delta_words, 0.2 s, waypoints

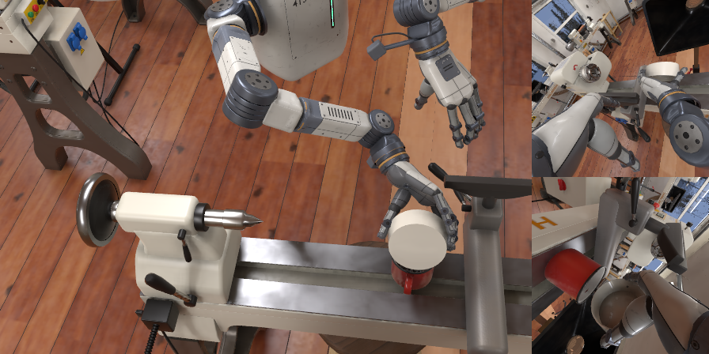R 143 933 531, -24 29 -93, 97 16 -21, 96, tips 15 -11 123, 21 114 120, 4 107 126, -13 104 122, -28 100 105. L 212 836 721, 0 100 0, -53 0 85, 96, tips 15 12 123, 21 -106 124, 4 -106 125, -13 -107 122, -28 -104 102. Camera 2007, -11 79 60, 99 14 0

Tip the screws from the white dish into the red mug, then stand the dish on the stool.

R up 1 tipaway 0 close 5t497535504i498476507m502477500r501494501l500500500 L right 0
